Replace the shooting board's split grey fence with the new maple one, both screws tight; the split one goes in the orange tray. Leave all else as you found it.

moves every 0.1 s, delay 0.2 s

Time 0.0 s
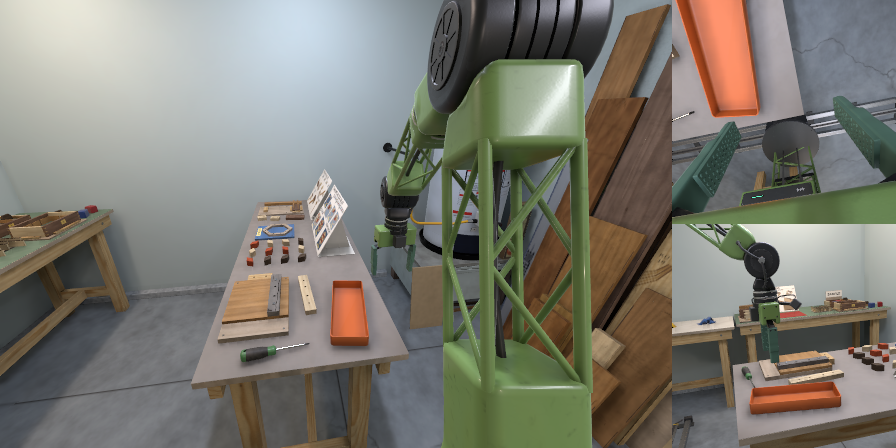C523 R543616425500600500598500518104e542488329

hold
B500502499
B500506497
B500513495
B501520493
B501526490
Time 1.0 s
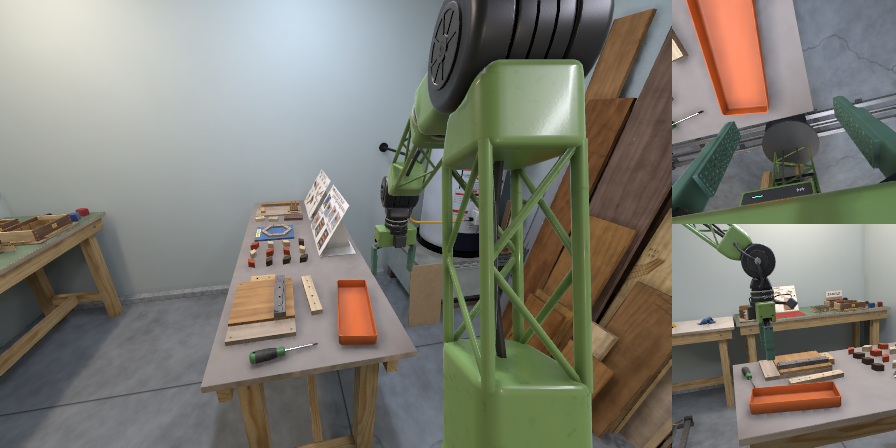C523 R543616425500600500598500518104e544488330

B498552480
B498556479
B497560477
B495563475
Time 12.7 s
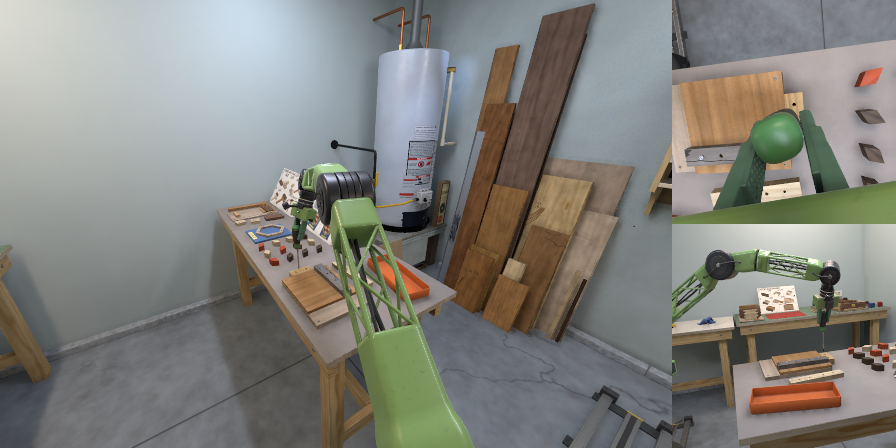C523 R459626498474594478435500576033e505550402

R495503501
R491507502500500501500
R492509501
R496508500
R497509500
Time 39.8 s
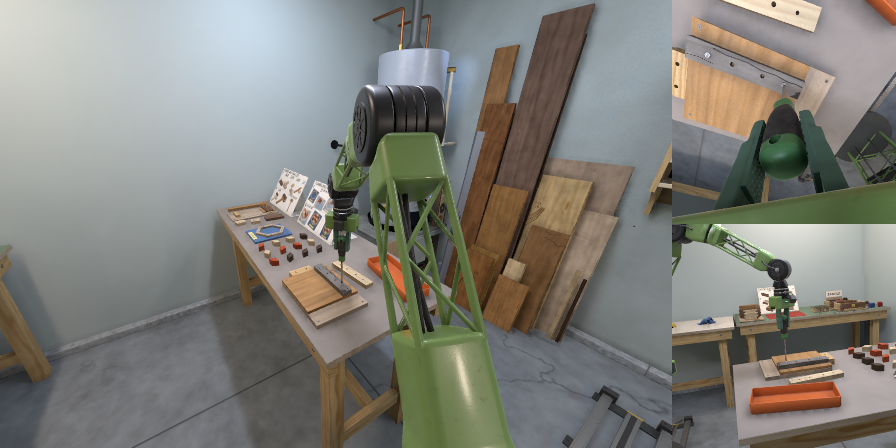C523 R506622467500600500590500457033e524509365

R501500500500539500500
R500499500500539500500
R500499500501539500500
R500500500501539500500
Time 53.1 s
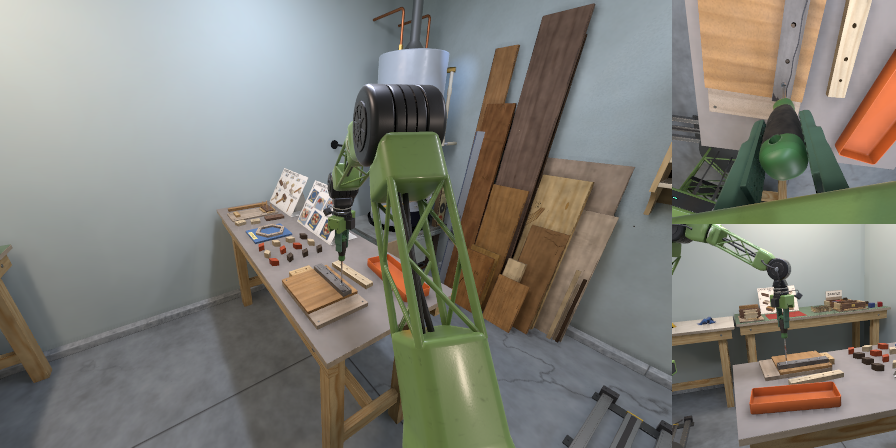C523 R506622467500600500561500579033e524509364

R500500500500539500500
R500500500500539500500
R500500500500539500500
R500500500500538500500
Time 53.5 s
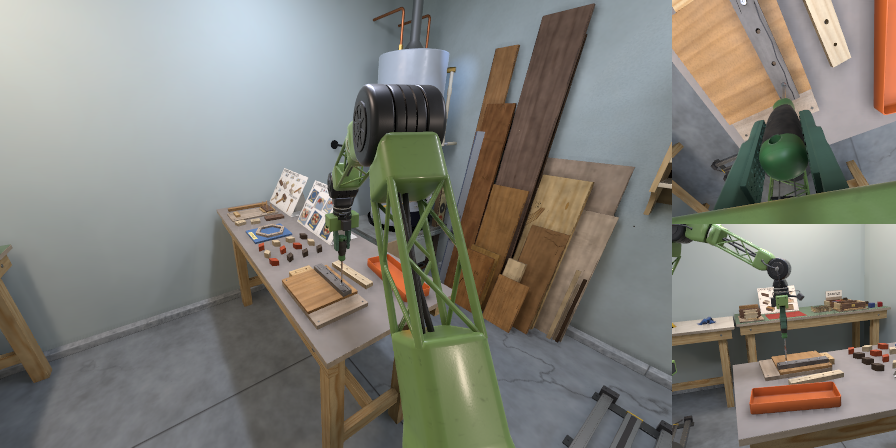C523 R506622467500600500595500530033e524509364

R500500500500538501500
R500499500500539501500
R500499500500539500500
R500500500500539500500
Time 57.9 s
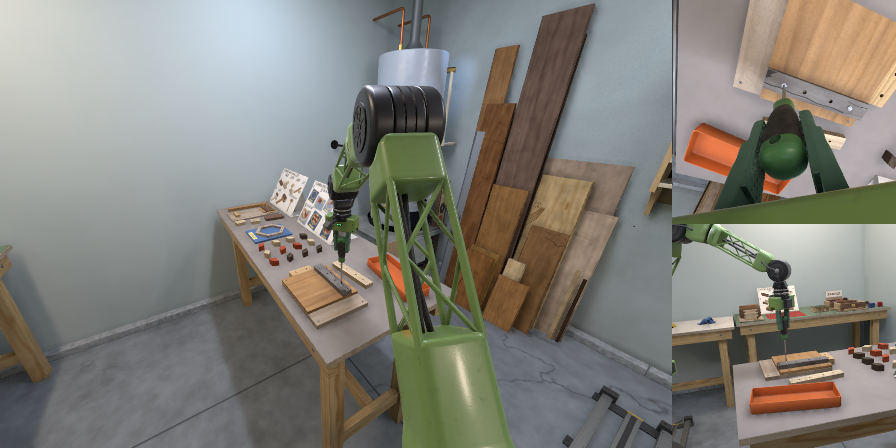C523 R506623467500600500405500532033e524509365

hold
hold
R499495500500503500500
R499490502500507500500
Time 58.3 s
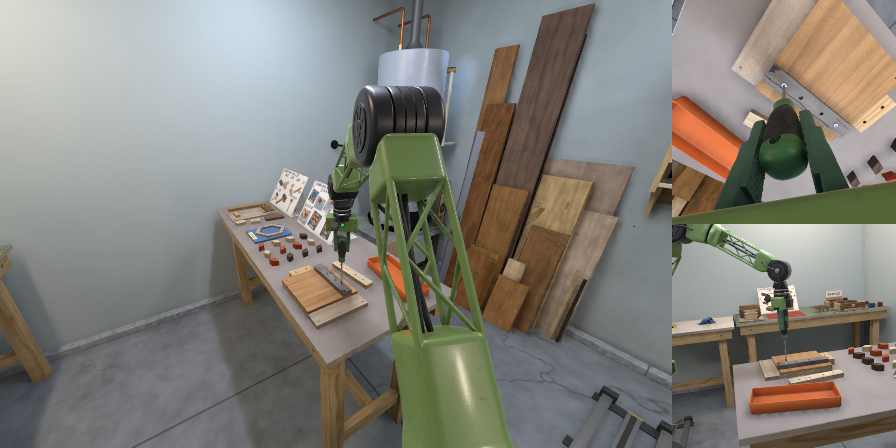C523 R506623467500600500400500508033e524509365

R497489504500516500500
R495492507500526500500
R494496510500532500500
R494497511500535500500
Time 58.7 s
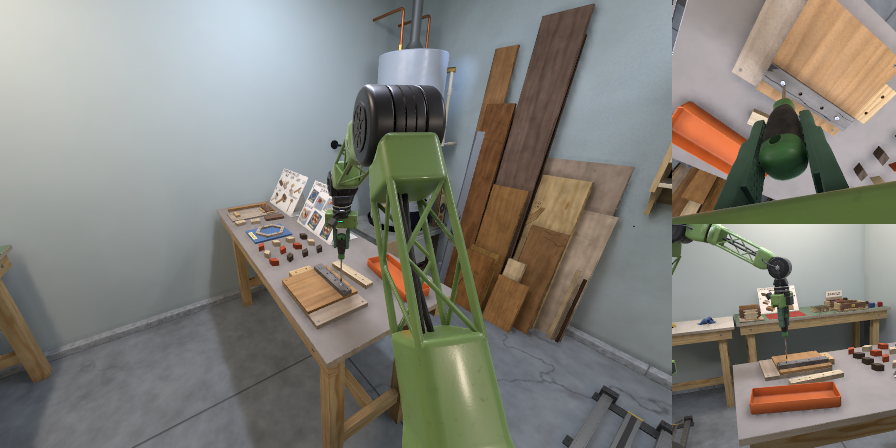C523 R505620468500600500402500521033e524509365

R493499511500535500500
R493499511500535500500
R493500511500536500500
R493500511500536500500
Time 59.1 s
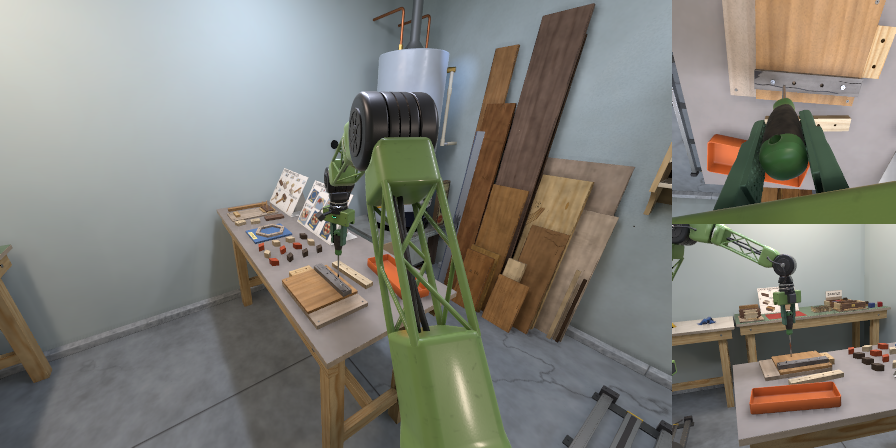C523 R503618473500600500425500567033e522511368

R493500511501535500500
R494500512501535500500
R493500511500536500500
R493500511500536500500
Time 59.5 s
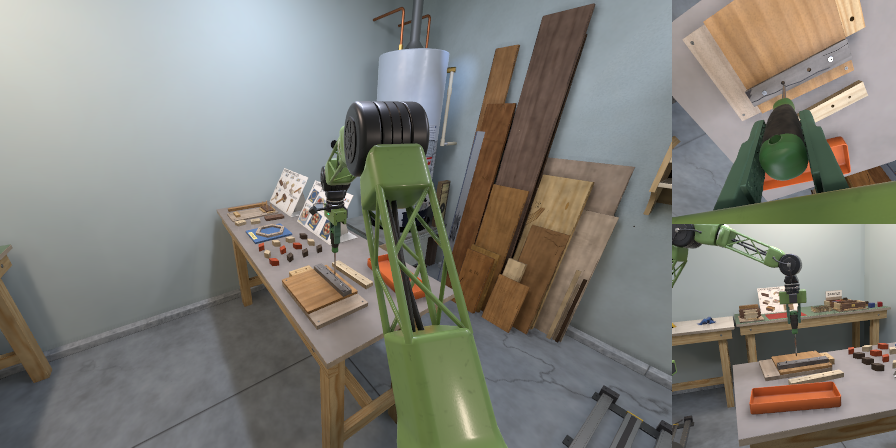C523 R499618478500600500472500596033e520515371

R493500510500535500500
R493500511500535500500
R492501511500536500500
R493501511500536500500
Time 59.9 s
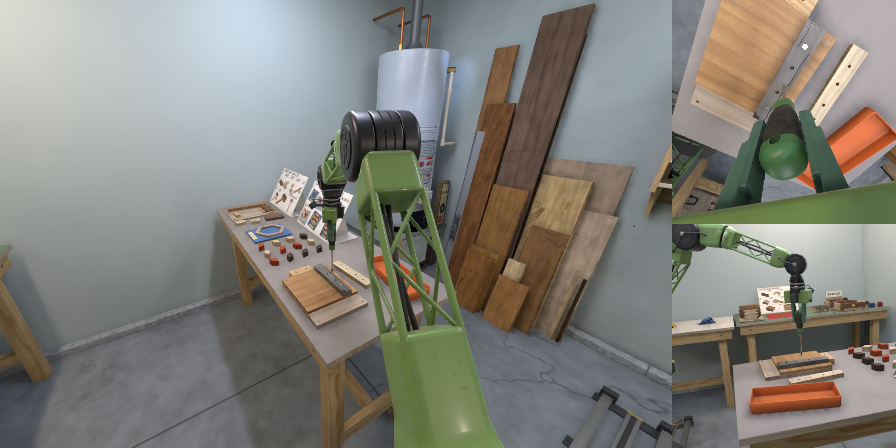C523 R496618483500600500526500596033e519518375

R493501510500536500500
R493502511500535500500
R492501511501535500500
R493500510501536500500
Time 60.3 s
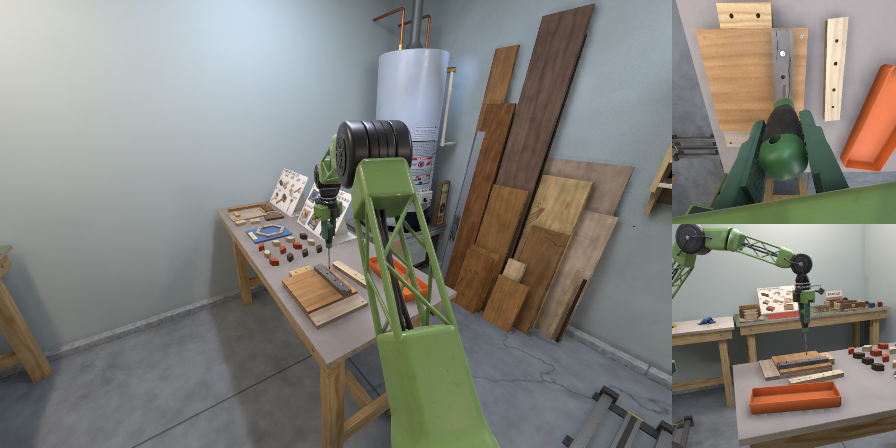C523 R493619487500600500573500568033e516522380

R493501510500536501500
R493502511500536501500
R493503511500535500500
R493502510500535500500
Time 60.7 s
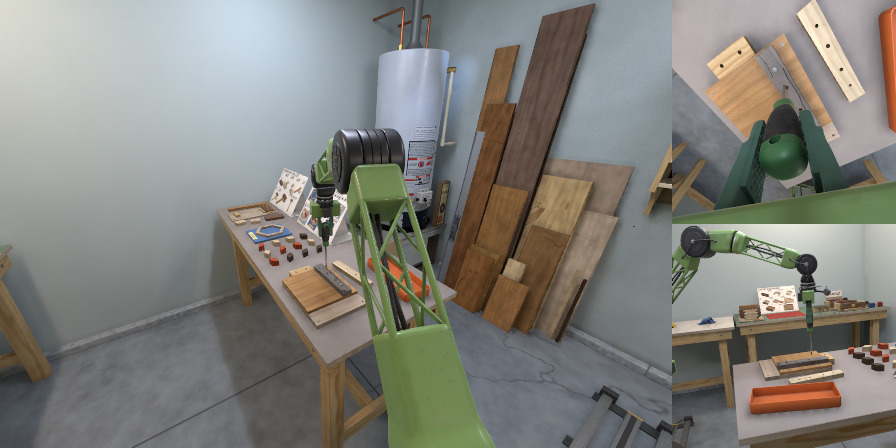C523 R490619492500600500598500519033e515526383

R493504511500536500500
R493505509500533500500
R496503505500520500500
hold
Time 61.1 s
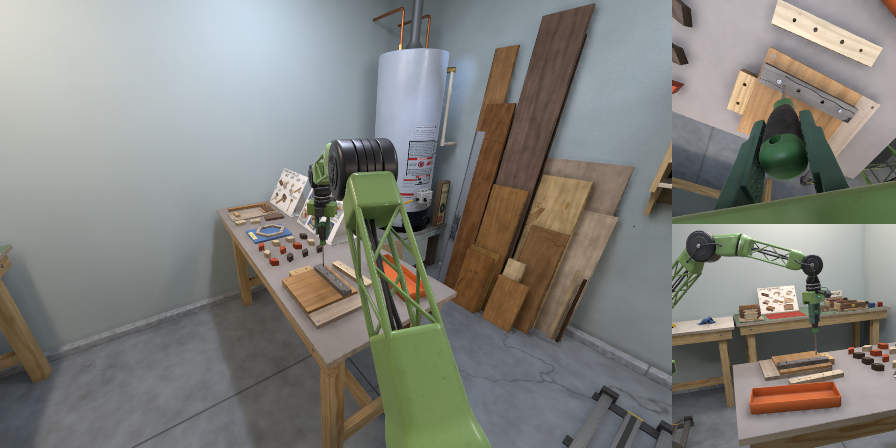C523 R487621497500600500593500465033e513531388

R500500500500501500500
hold
hold
R500503500
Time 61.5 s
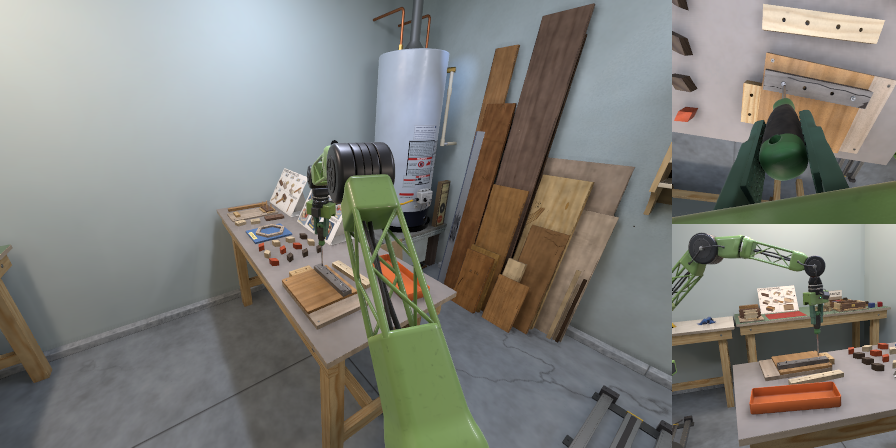C523 R486622498500600500586500448033e512532389

R500506501
R499508501
R500507500500499500500
R500503500500492500500
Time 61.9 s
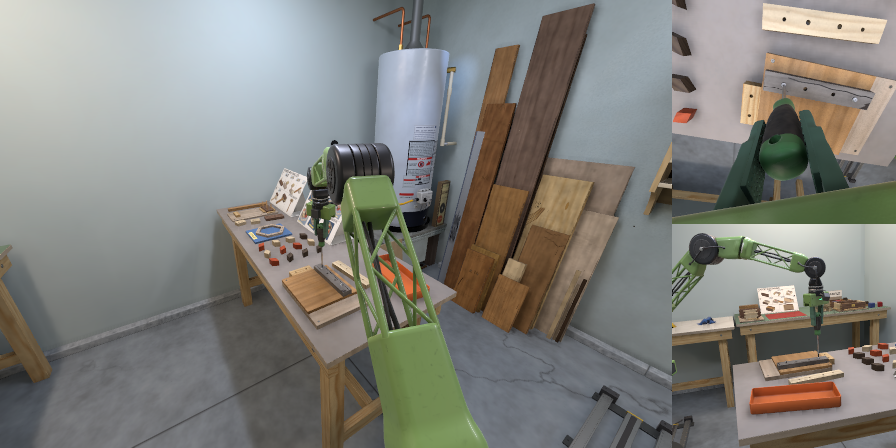C523 R486623499500600500586500448033e512533389

R500503500500484500500
R500503500500473500500
R500503500500464500500
R500503501500461500500
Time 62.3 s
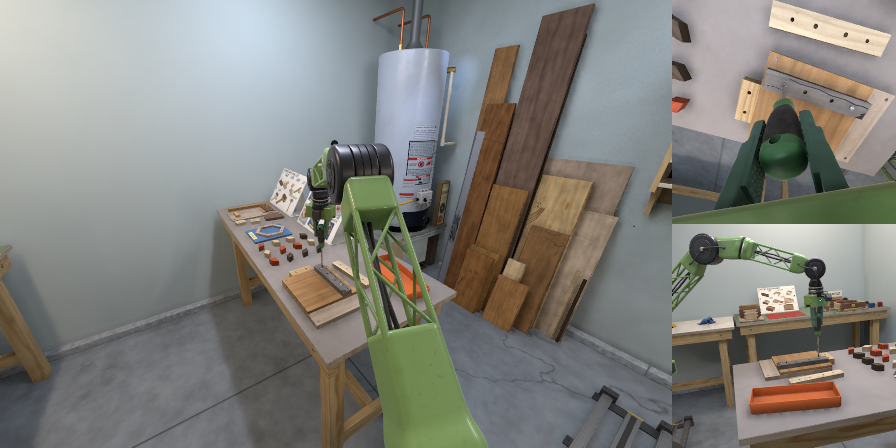C523 R486624499500600500593500464033e512533390

R500503500500461500500
R500503500500460500500
R500503500500460500500
R500503500500460500500
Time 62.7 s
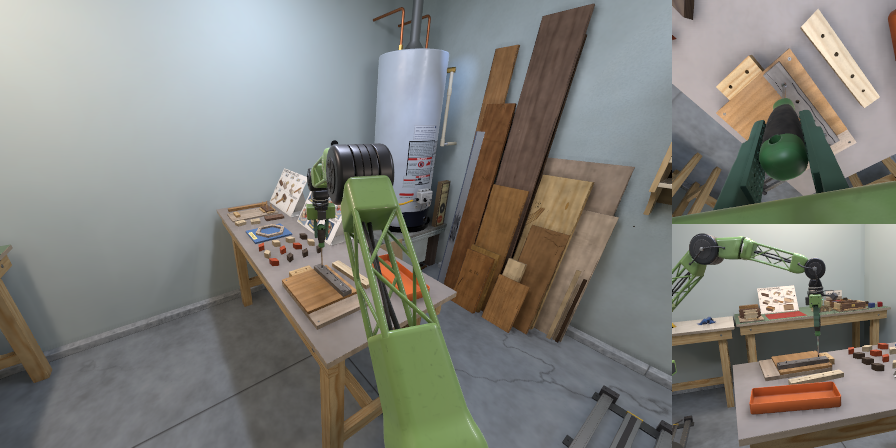C523 R486624499500600500597500522033e512533390

R500502500500460500500
R500502501500460500500
R500502500500460500500
R500502500500460500500
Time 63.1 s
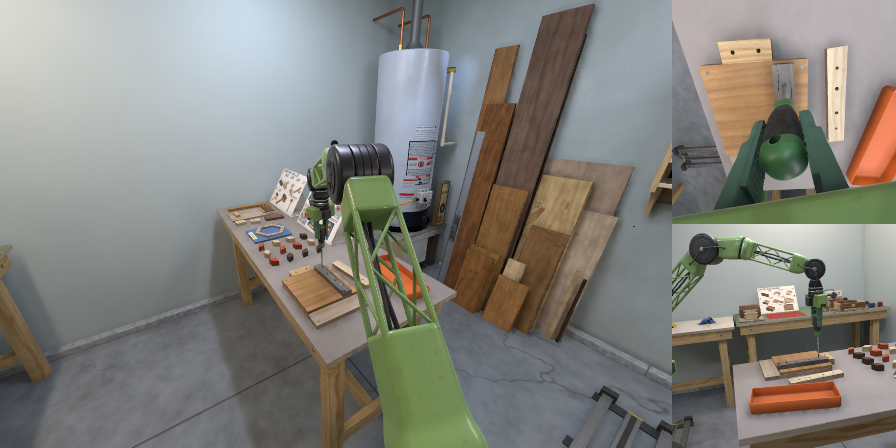C523 R486624499500600500567500575033e512533390

R500502500500461500500
R500502501500461500500
R500502500500460500500
R500502500500460500500
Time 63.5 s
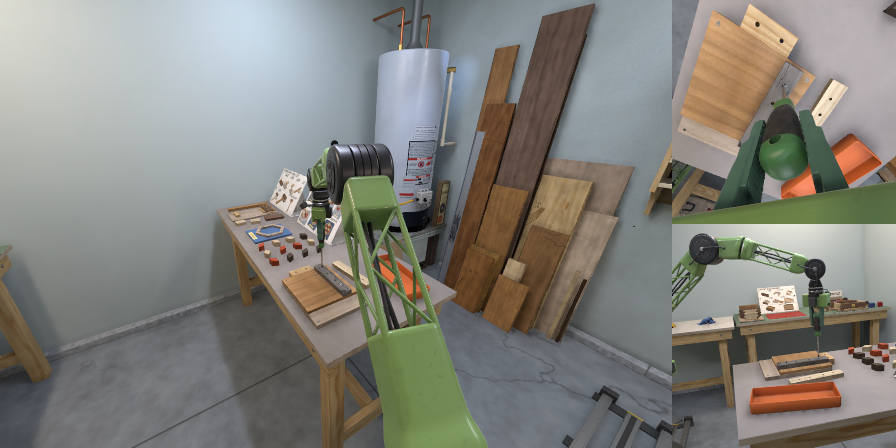C523 R486624499500600500512500599033e512533390

R500502500500460500500
R500502500500461500500
R500502500500461500500
R500502500500460500500
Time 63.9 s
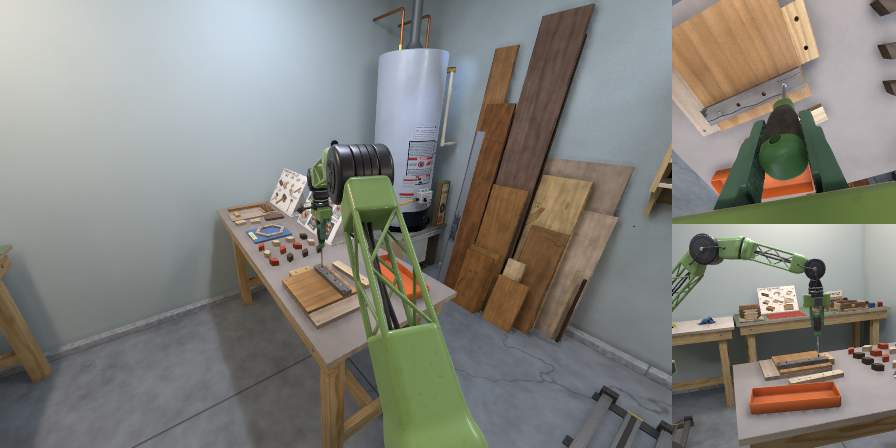C523 R486624499500600500453500588033e512533390

R500502500500460500500
R500502500500460500500
R500502500500460500500
R500502500500461500500
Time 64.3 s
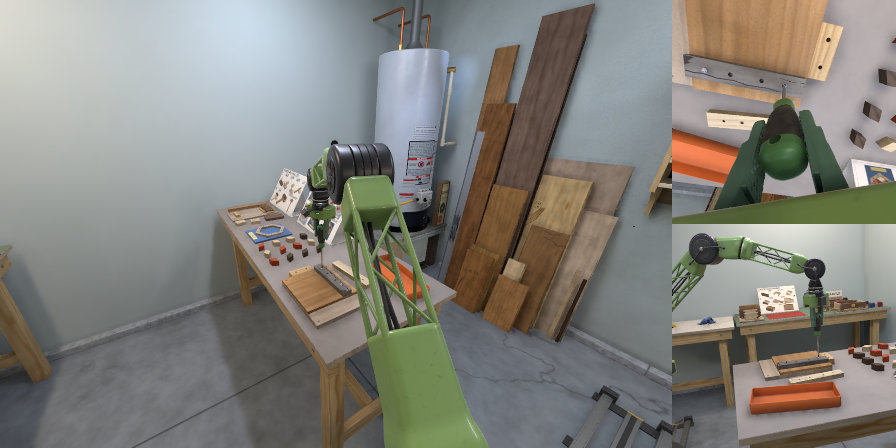C523 R486624499500600500411500545033e512533390

R500502500500471500500
R499502500500487500500
hold
hold
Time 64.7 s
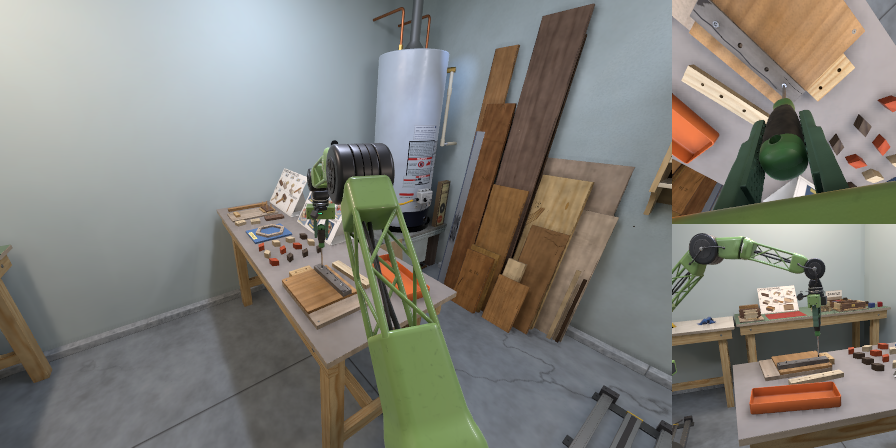C523 R486624499500600500400500498033e512533389

hold
R500498501500502500500
R500495501500506500500
R500495500500519501500
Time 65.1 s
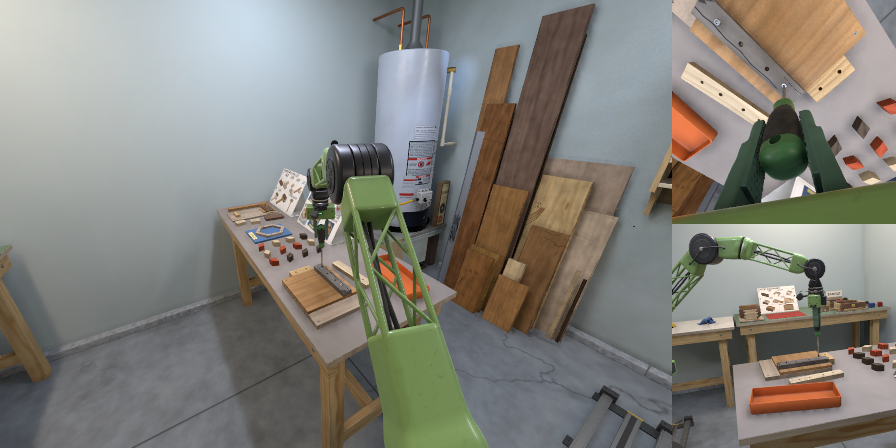C523 R486624499500600500400500498033e512533389

R500497499500533501500
R500500500500538500500
R500500500500538499500
R500500500500539500500
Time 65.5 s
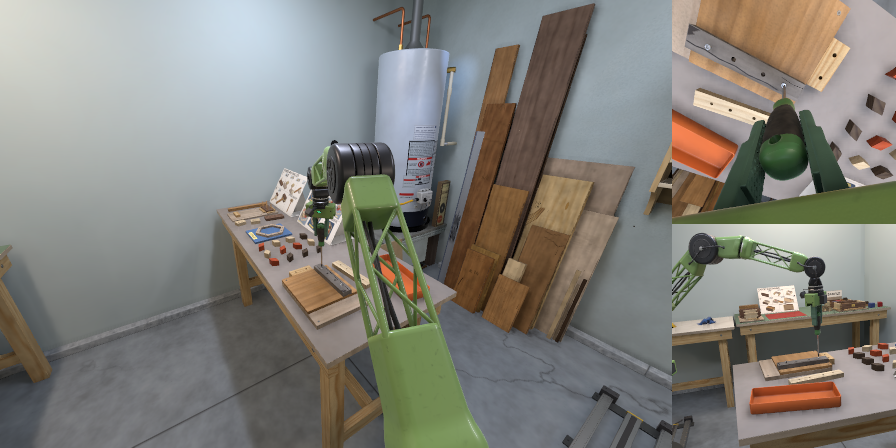C523 R486623499500600500406500533033e512533389

R500500500500539500500
R500500500500539500500
R500500500500539500500
R500499500500538500500
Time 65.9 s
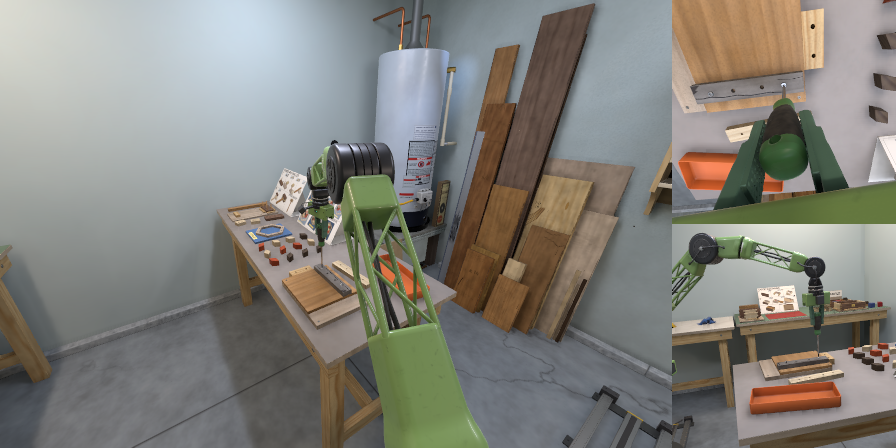C523 R486623499500600500441500581033e512533389

R500499500500538500500
R500500500500539500500
R500500500500539500500
R500500500500539500500
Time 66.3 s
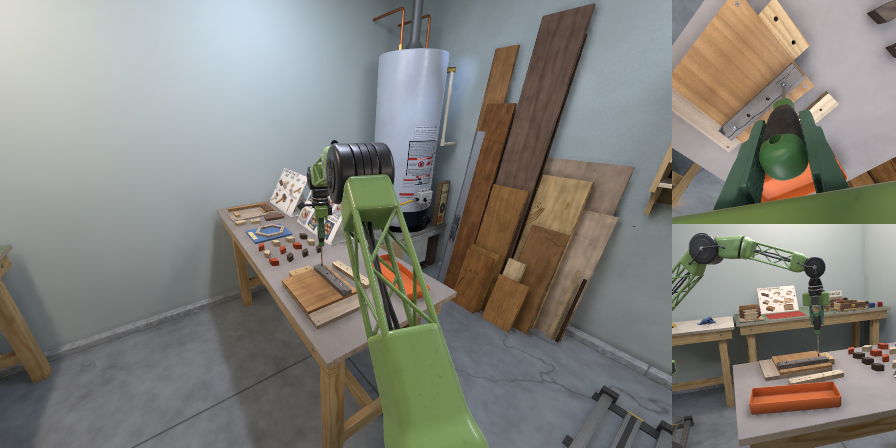C523 R486623499500600500497500600033e512533389

R500500500500539500500
R500500500500539500500
R500500500500539500500
R500500500500539500500
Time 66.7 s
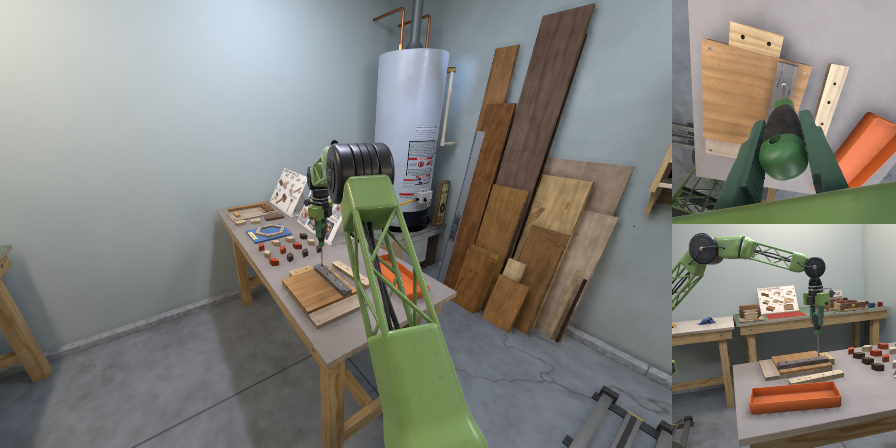C523 R486623499500600500555500584033e512533389

R500500500500539500500
R500500500500539500500
R500499500500538500500
R500499500500538500500
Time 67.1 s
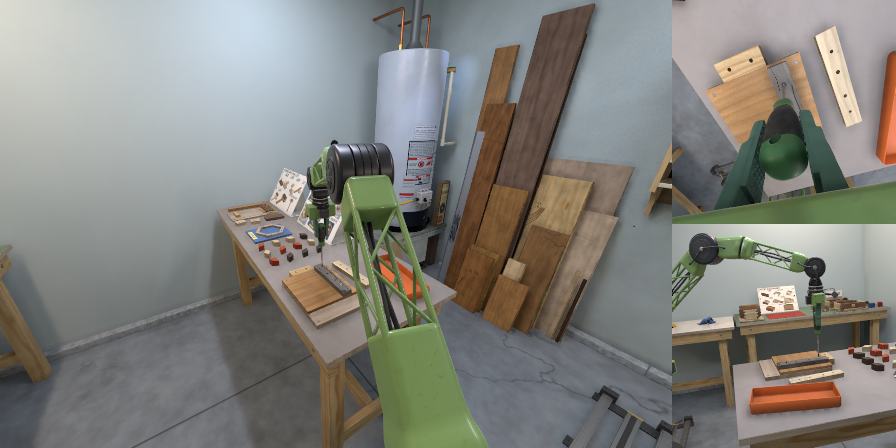C523 R486623499500600500593500537033e512533389

R500500500500539500500
R500500500500539500500
R500500500500539500500
R500499500500539500500
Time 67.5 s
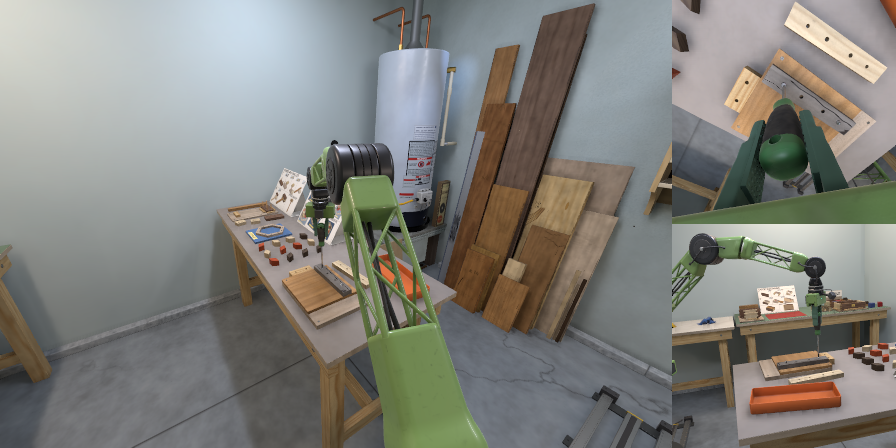C523 R486623499500600500598500478033e512533389

R500500500500539500500
R500500500500539500500
R500500500501539500500
R500499500501539500500
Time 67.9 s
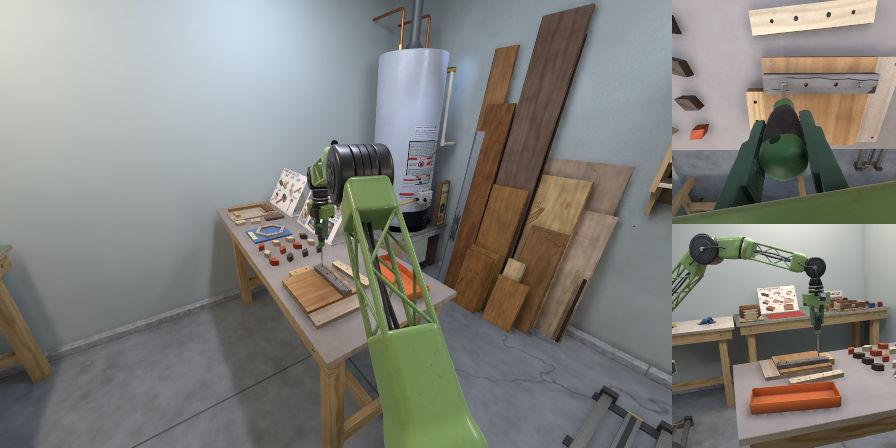C523 R486623499500600499568499427033e512533390

R500499500500539500500
R500501500500537500500
R500503500500525500500
R500504499
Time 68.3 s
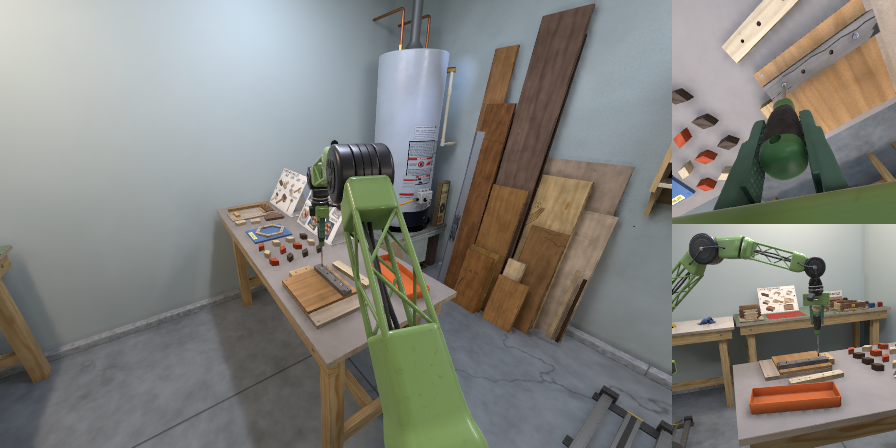C523 R486623499500600500514500401033e512533389

R500505500500488500500
R500502500500470500500
R500501500500462500500
R500501500500461500500
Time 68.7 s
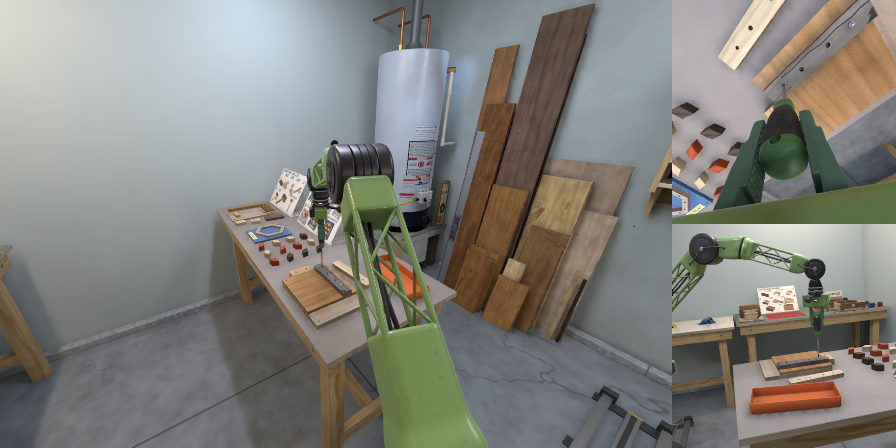C523 R486624499500600500514500401033e512533390

R500501500500461500500
R500501500500460500500
R500501500500460500500
R500501500500461500500
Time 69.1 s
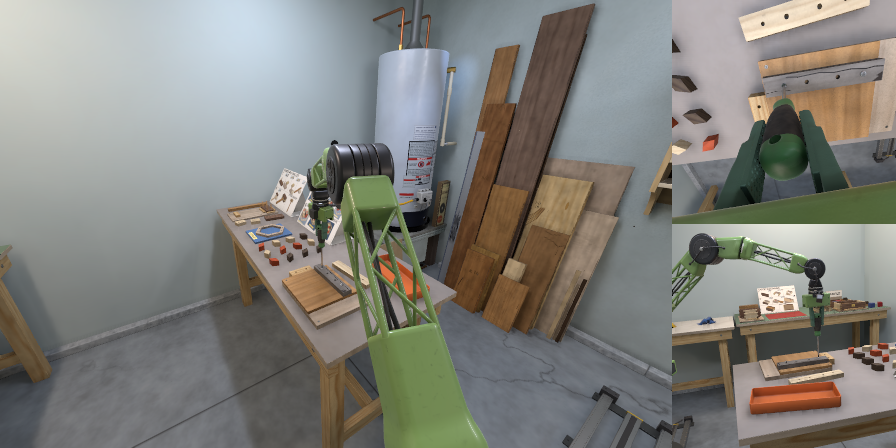C523 R486624499500600500568500427033e512533389

R500501500500461500500
R500501500500461500500
R500501500500461500500
R500501501500461500500
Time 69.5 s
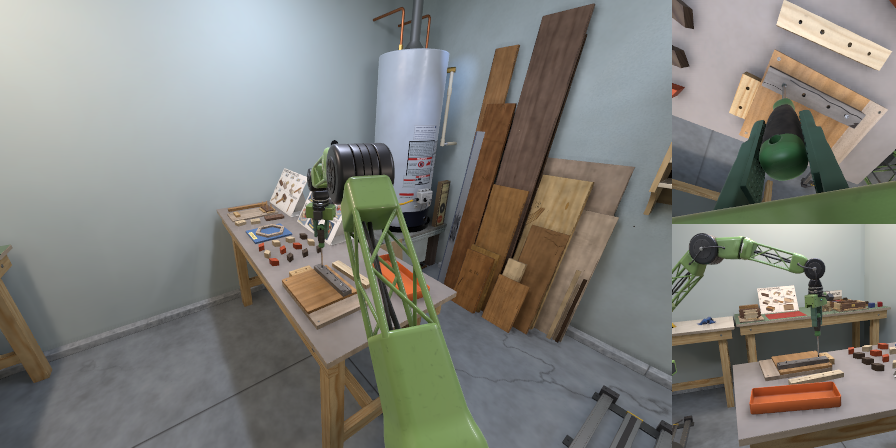C523 R486624499500600500598500479033e512533389

R500501501500461500500
R500501500500461500500
R500501500500461500500
R500501500500461500500
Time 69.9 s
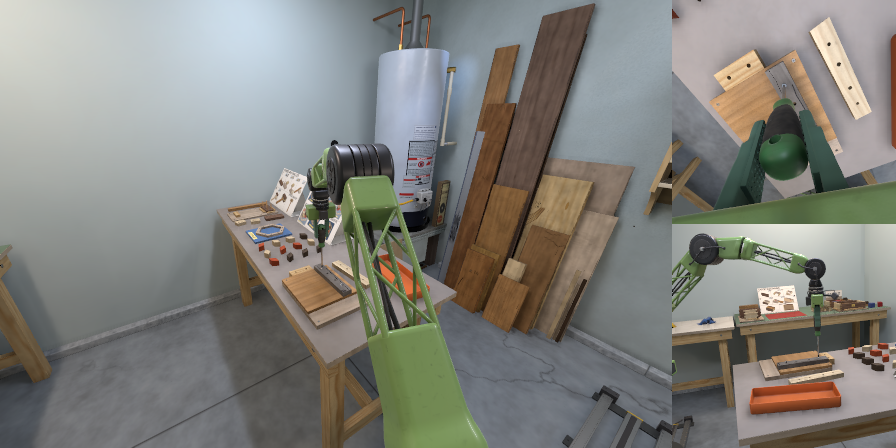C523 R486624499500600500592500538033e512533390

R500501500500461500500
R500501500500461500500
R500501500500461500500
R500501500500461500500
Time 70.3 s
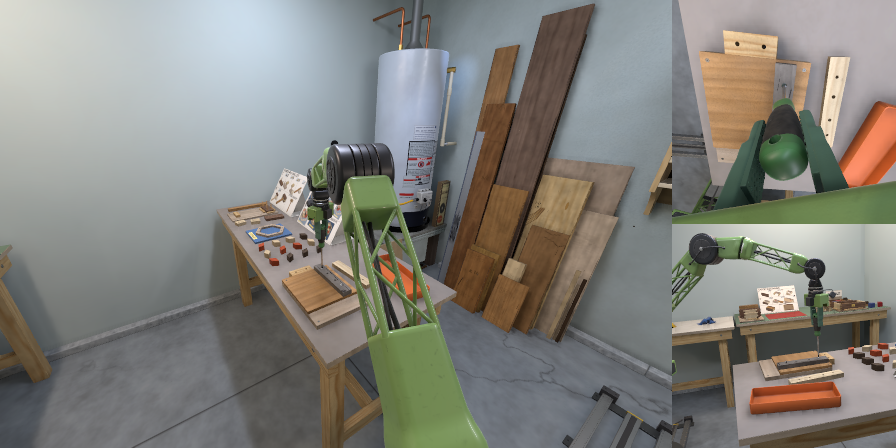C523 R486624499500600500554500584033e512533390

R500501500500461500500
R499501500500460500500
R500501500500460500500
R500501500500461500500
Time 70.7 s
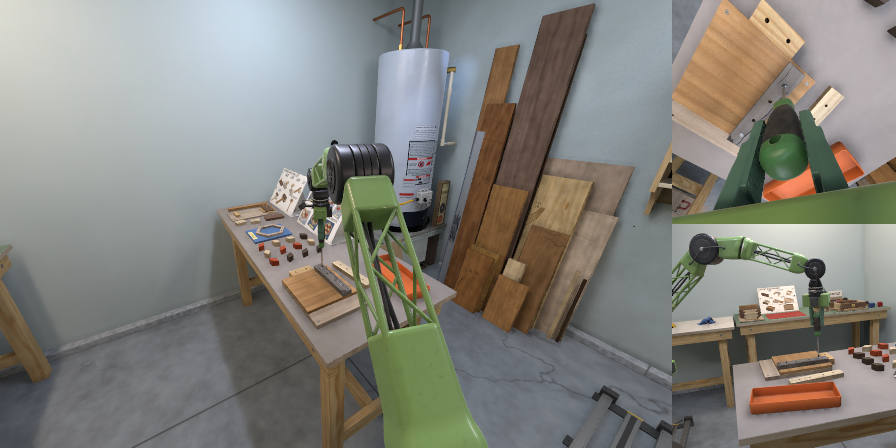C523 R486624499500600500496500600033e512533390

R500501500500461500500
R500501500500461500500
R500501501500461500500
R500501500500461500500
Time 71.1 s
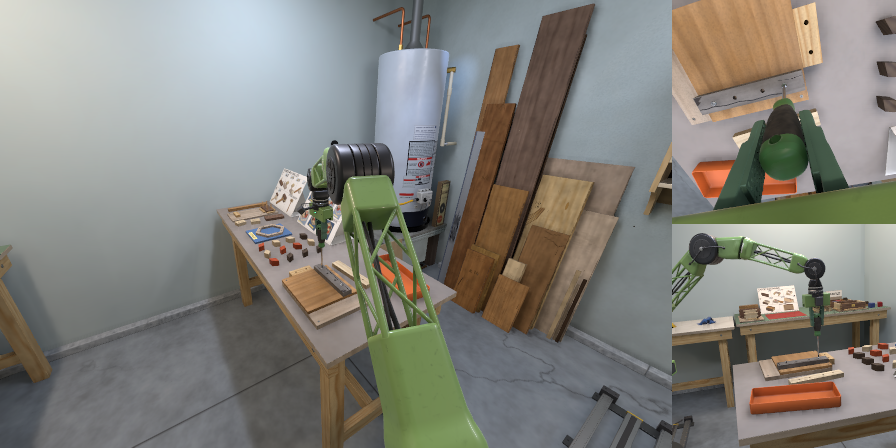C523 R486624499500600500439500579033e512533389

R500501500500461500500
R500501500500461500500
R500501500500461500500
R500501500500471500500
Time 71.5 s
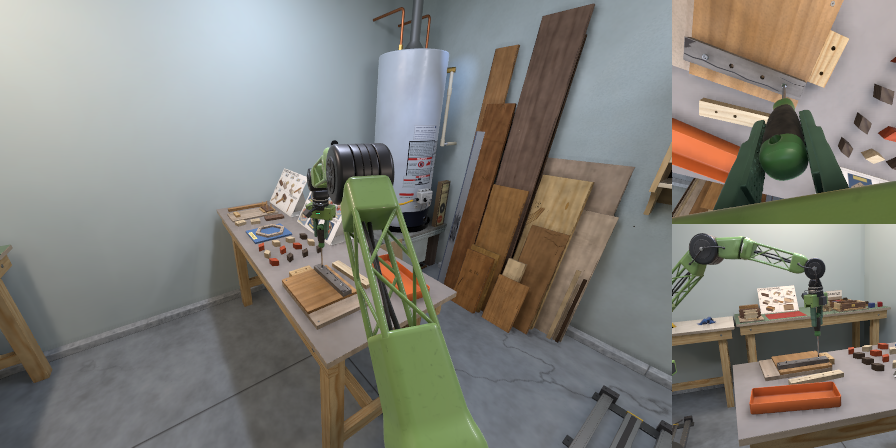C523 R486624499500600500405500531033e512533389

R500501500500488500500
hold
hold
hold
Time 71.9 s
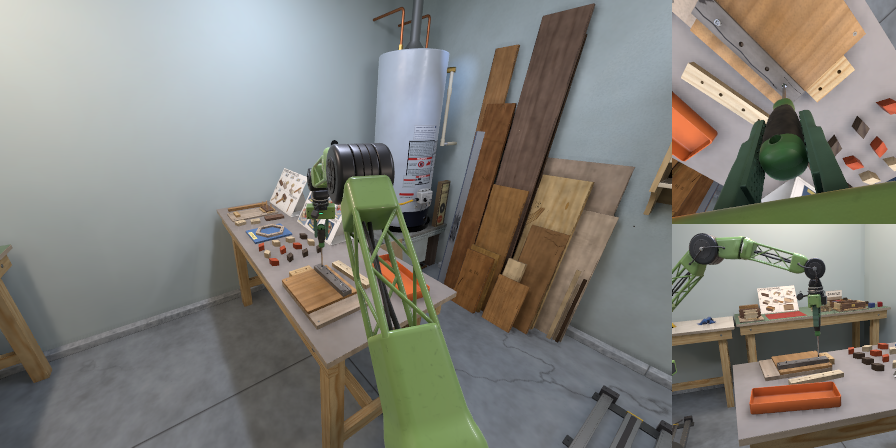C523 R486624499500600500400500497033e512533389

R500497500500502500500
R500494500500506500500
R500494500500519500500
R500498501500533500500
R500500501500538500500
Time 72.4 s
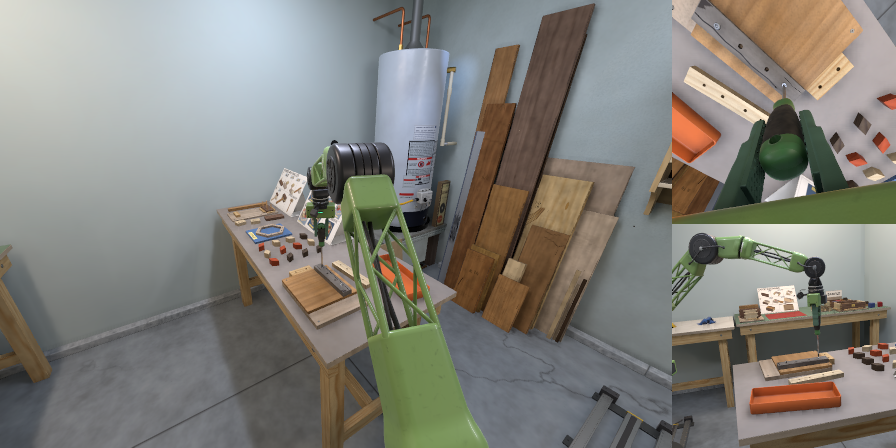C523 R486622499500600500400500506033e512533389

R500500500500539500500
R500499500500539500500
R499500500500538500500
R500500500500538500500
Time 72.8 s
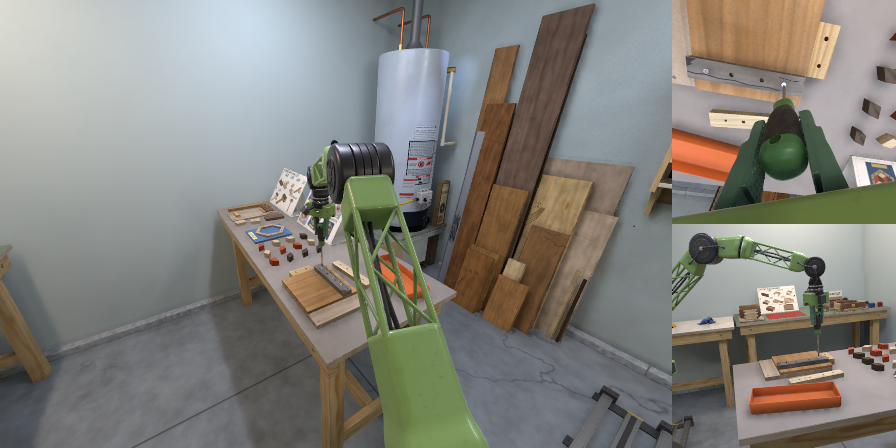C523 R486622499500600500420500560033e512533389

R500500500500539500500
R500500500500539500500
R500500500500539500500
R500499500500539500500
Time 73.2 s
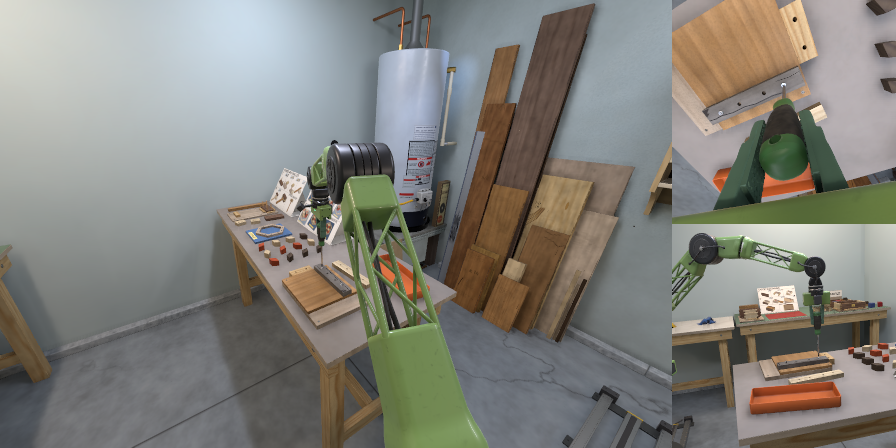C523 R486622499500600500468500595033e512533389

R500499500500539500500
R500500500500539500500
R500500500500539500500
R500500500500539500500
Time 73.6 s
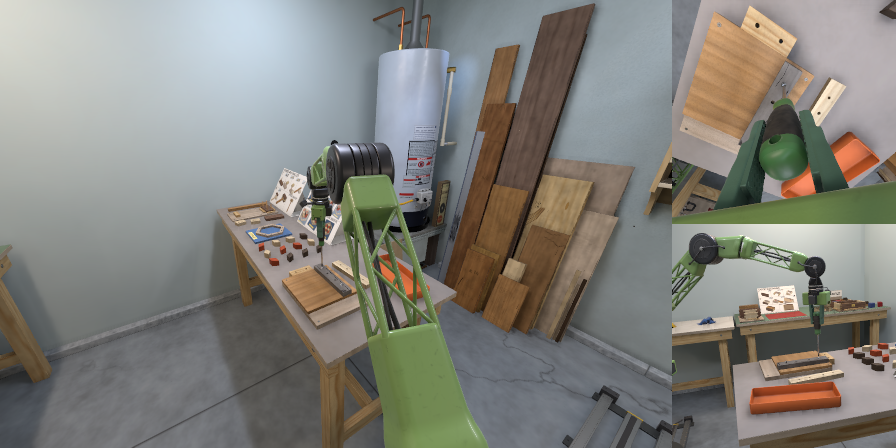C523 R486622499500600500527500596033e512533389

R500500499500539500500
R500500500500538500500
R500499500500538500500
R500500500500539500500
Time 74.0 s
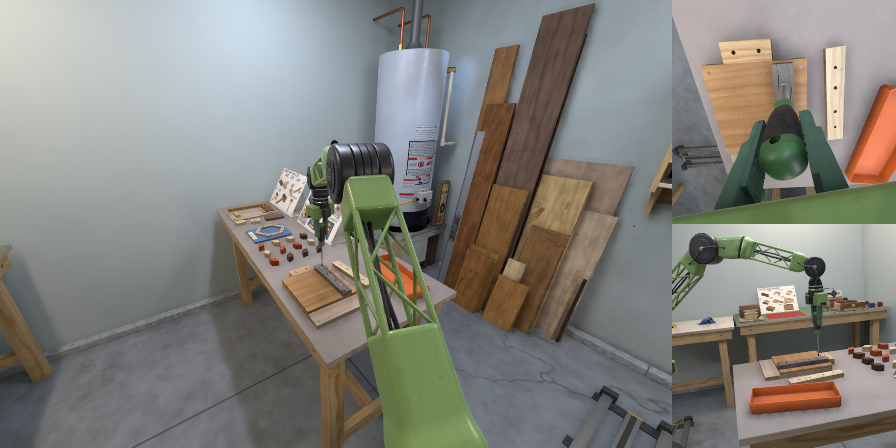C523 R486622499500600500577500563033e512533389

R500500500500539500500
R500500500500539500500
R500500500500539500500
R500499500500539500500
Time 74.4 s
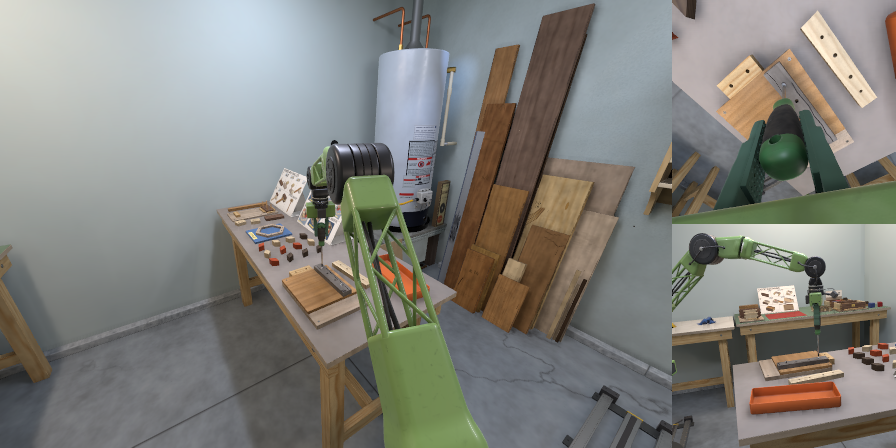C523 R486622499500600500600500509033e512533389

R500499500500539500500
R500500500500539500500
R500500500500539500500
R500500500500539500500
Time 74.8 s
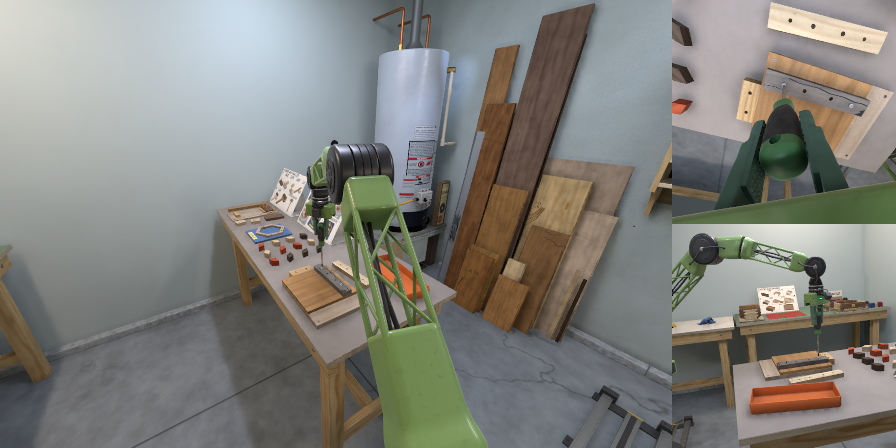C523 R486622499500600500587500450033e512533389

R500499500500538500500
R500499500501538500500
R500500500501539500500
R500500499500538500500
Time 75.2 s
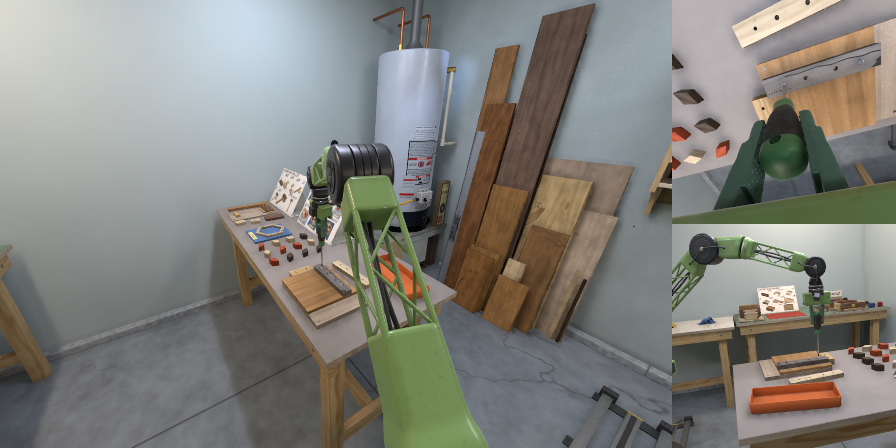C523 R486622499500600500543500410033e512533389

R500504500500525500500
R500507500
R500505500500488500500
R500502500500471500500
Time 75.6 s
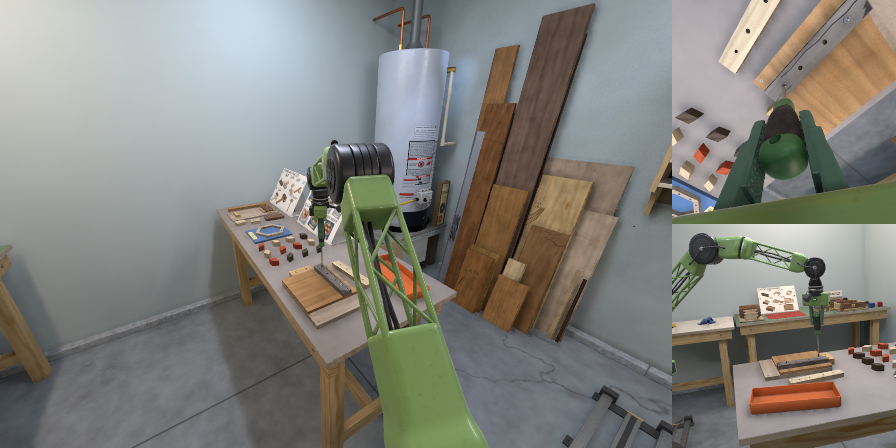C523 R486623499500600500500500400033e512533389

R500501500500463500500
R500501500500460500500
R500501500500460500500
R500501500500460500500
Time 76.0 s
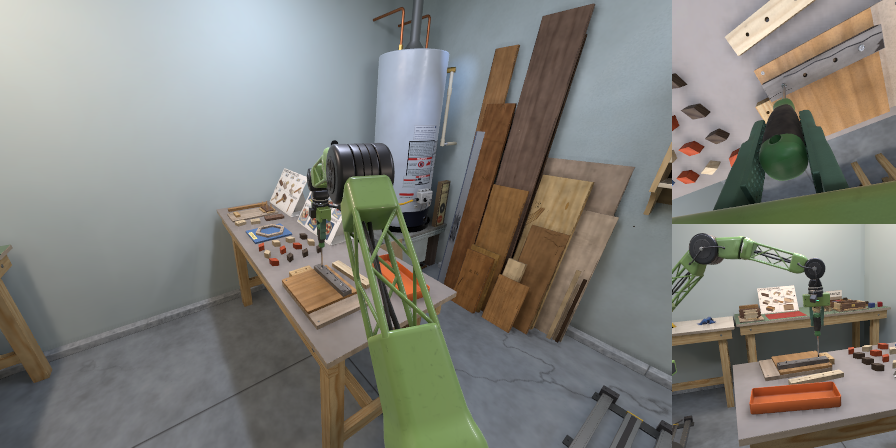C523 R486624499500600500542500409033e512533389

R500501500500460500500
R500501500499461500500
R500501500500461500500
R500501500500461500500
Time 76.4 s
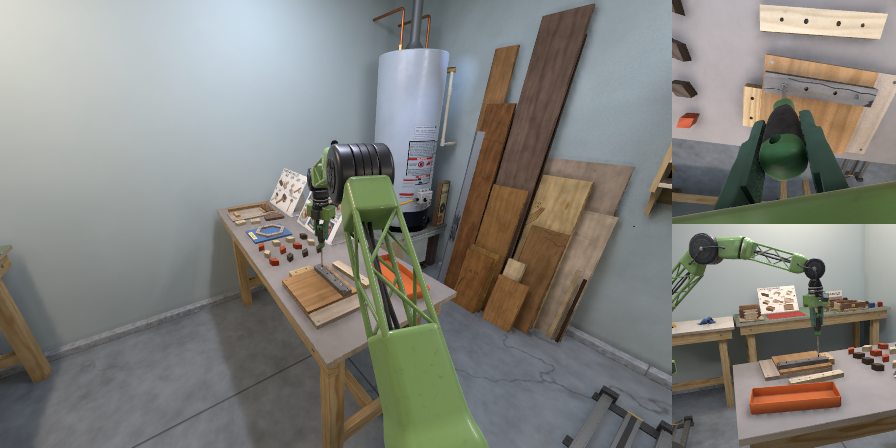C523 R486624499500600500587500451033e512533389

R500501500500461500500
R500501500500461500500
R500501500500461500500
R500501500500461499500
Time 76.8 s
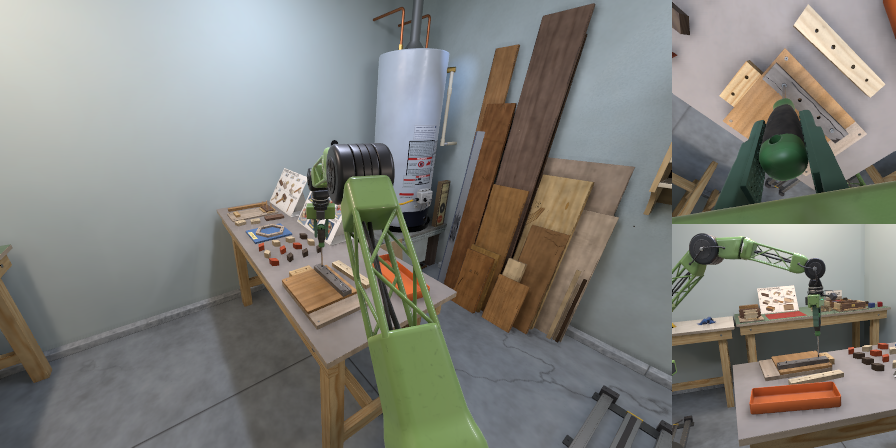C523 R486624499500600500600500509033e512533389

R500501500500460500500
R500501500500460500500
R500501501500461500500
R500501500500461499500
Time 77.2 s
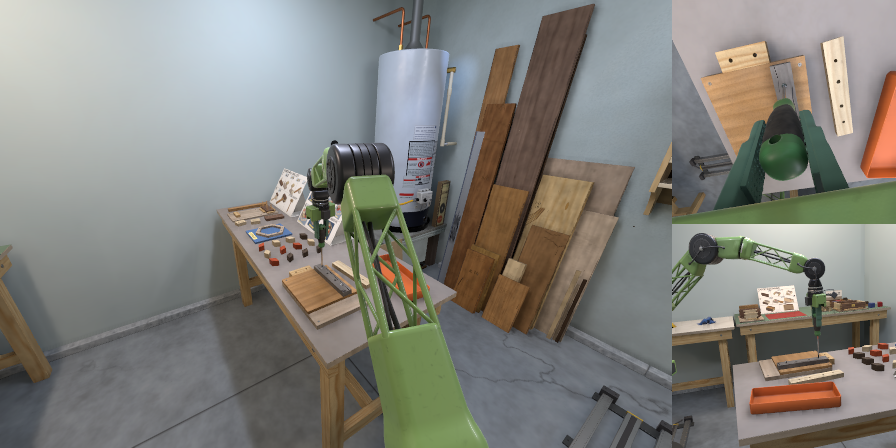C523 R486624499500600500576500565033e512533389

R500501500500461500500
R500501500500461500500
R500501500500461500500
R500501500500461500500
